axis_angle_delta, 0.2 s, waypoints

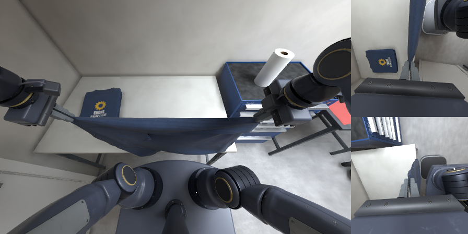R 245 -274 1266, 18 0 -98, -98 0 -18, 5. L 246 350 1266, 18 0 -98, -98 0 -18, 4. Base. Head 0 57. Camera 39 0 1588, 54 0 -84, 0 -100 0

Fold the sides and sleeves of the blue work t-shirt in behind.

right position: -0.1 0.0 -3.1; rotation: -0.19 0.98 -0.04 0.2; gripper: 0.4
left position: -0.2 0.1 -3.1; rotation: 0.88 0.05 -0.48 0.1; gripper: 0.1
